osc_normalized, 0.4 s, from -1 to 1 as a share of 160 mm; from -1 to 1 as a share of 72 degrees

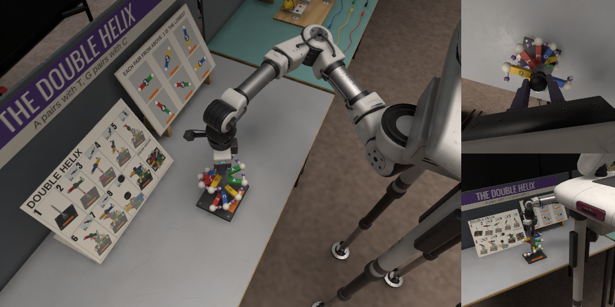R 651 155 962, 1 0 -100, 54 -84 0, 33. Base. Camera 386 611 1803, 26 -50 -83, -89 -45 0

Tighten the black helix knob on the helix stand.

[0.003, -0.001, -0.001, 0.003, 0.000, -0.623, 0.58, 0.000, 0.000, 0.000]
